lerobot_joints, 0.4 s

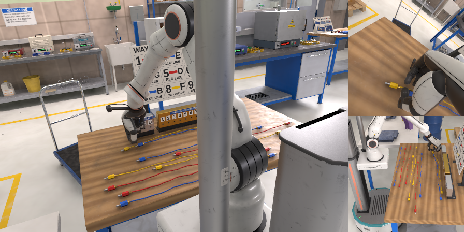R joints -9 21 111 -21 22 24, 652 97 33, -12 6 -99, 99 -10 -13, 1, tips 25 50 155, 26 82 157, 9 61 106, -14 57 94, -31 55 85. Torso joints 530. Base. Camera -323 354 590, 82 -41 -41, -47 -88 -6
{"j1.pos": -8.5, "j2.pos": 21.3, "j3.pos": 111.2, "j4.pos": -21.3, "j5.pos": 21.6, "j6.pos": 23.7, "grip.pos": 1, "thumb_x.pos": 24.7, "thumb_y.pos": 49.5, "thumb_z.pos": 154.8, "index_x.pos": 25.9, "index_y.pos": 81.9, "index_z.pos": 156.5, "middle_x.pos": 8.9, "middle_y.pos": 61.4, "middle_z.pos": 105.5, "ring_x.pos": -14.0, "ring_y.pos": 57.2, "ring_z.pos": 93.8, "little_x.pos": -30.6, "little_y.pos": 55.3, "little_z.pos": 85.1, "t1.pos": 530.0, "forward.pos": 0.0, "left.pos": 0.0, "turn_left.pos": 0.0}

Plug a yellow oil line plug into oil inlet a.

{"j1.pos": -8.4, "j2.pos": 21.6, "j3.pos": 110.6, "j4.pos": -19.4, "j5.pos": 21.9, "j6.pos": 21.0, "grip.pos": 2, "thumb_x.pos": 24.6, "thumb_y.pos": 49.3, "thumb_z.pos": 154.5, "index_x.pos": 24.9, "index_y.pos": 85.9, "index_z.pos": 157.5, "middle_x.pos": 8.8, "middle_y.pos": 61.6, "middle_z.pos": 105.9, "ring_x.pos": -14.8, "ring_y.pos": 56.7, "ring_z.pos": 93.7, "little_x.pos": -30.1, "little_y.pos": 55.3, "little_z.pos": 85.4, "t1.pos": 530.0, "forward.pos": 0.1, "left.pos": 0.0, "turn_left.pos": 0.0}
